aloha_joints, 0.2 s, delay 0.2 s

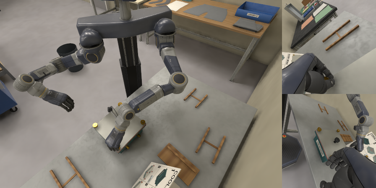R joints 107 70 -69 95 110 -109 -80, 267 -435 242, 0 -1 -100, 26 97 -1, 40, tips 15 19 124, 21 74 126, 4 74 125, -13 75 122, -28 76 109. L joints -8 75 -90 60 63 -48 22, 514 -200 125, 0 0 -100, -60 80 0, 0, tips 15 -40 124, 17 -53 126, 6 -43 74, -10 -40 66, -21 -39 60. Torso joints 674. Base. Camera 857 -86 916, -64 10 -76, 22 97 -5
[-0.145, 1.307, -1.566, 1.051, 1.108, -0.831, 0.378, 0.00, 0.015, -0.040, 0.124, 0.017, -0.053, 0.126, 0.006, -0.043, 0.074, -0.010, -0.040, 0.066, -0.021, -0.039, 0.060, 1.864, 1.220, -1.203, 1.661, 1.912, -1.908, -1.394, 0.41, 0.015, 0.019, 0.124, 0.021, 0.074, 0.126, 0.004, 0.074, 0.125, -0.013, 0.075, 0.122, -0.028, 0.076, 0.109, 0.674, 0.000, 0.000, 0.000]

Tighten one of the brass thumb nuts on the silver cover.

[-0.138, 1.331, -1.548, 1.073, 1.120, -0.864, 0.378, 0.24, 0.015, -0.020, 0.124, 0.015, -0.074, 0.126, 0.006, -0.043, 0.074, -0.010, -0.040, 0.066, -0.021, -0.039, 0.060, 1.864, 1.220, -1.204, 1.661, 1.912, -1.908, -1.394, 0.41, 0.015, 0.019, 0.124, 0.021, 0.074, 0.126, 0.004, 0.073, 0.125, -0.013, 0.075, 0.122, -0.028, 0.077, 0.109, 0.674, 0.000, 0.000, -0.001]
